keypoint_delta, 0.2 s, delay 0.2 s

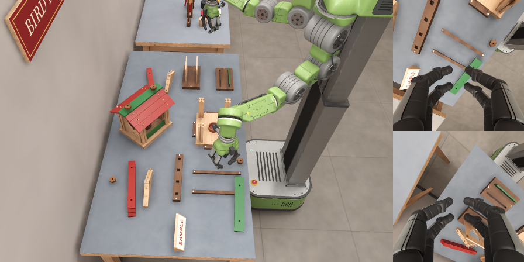R 92 1044 1579, 0 100 0, 59 0 -80, 19, tips 18 -18 146, 18 18 146, -18 18 146, -18 -18 146. L 119 1046 687, -1 100 0, 89 0 45, 23, tips 19 19 146, 18 -19 146, -18 -19 146, -18 19 146. Base. Camera 1254, 1 78 62, 100 -1 0

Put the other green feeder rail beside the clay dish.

R500501502497500503502500496t500500500i500500500m500500500r500500500 L462505614496499499501499508t500500500i500500500m500500500r500500500 B500500500
